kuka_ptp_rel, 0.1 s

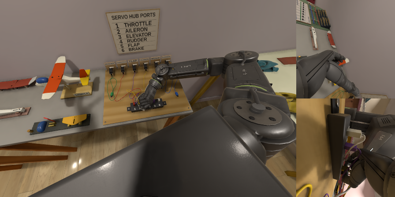R joints 66 61 -95 114 -34 56 18, 339 -82 30, 19 83 -53, -95 30 13, 2, tips 10 29 90, 15 50 93, 5 38 53, -9 36 47, -18 35 43. L joints -12 107 43 140 -111 60 -12, 460 211 361, 68 -69 -25, -56 -71 43, 81, tips 13 10 103, 18 -89 104, 3 -89 105, -11 -90 102, -24 -88 86. Torso joints 702. Base. Head -26 60. Camera 111 -28 489, 45 -21 -87, -43 -90 0

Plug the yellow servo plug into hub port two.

R: PTP_REL {A1 -0.02, A2 0.05, A3 0.00, A4 0.07, A5 -0.03, A6 -0.04, A7 -0.01}
R: GRIP(0.0)
R: SET_thumb({thumb_x -1.0, thumb_y -11.5, thumb_z 4.5})
R: SET_index({index_x -2.0, index_y 12.0, index_z 5.0})
R: SET_middle({middle_x 0.0, middle_y -0.1, middle_z 3.7})
R: SET_ring({ring_x 0.0, ring_y -1.5, ring_z 2.6})
R: SET_little({little_x 0.5, little_y -1.5, little_z 2.1})
L: PTP_REL {A1 0.06, A2 -0.04, A3 0.02, A4 0.08, A5 0.01, A6 0.07, A7 0.02}
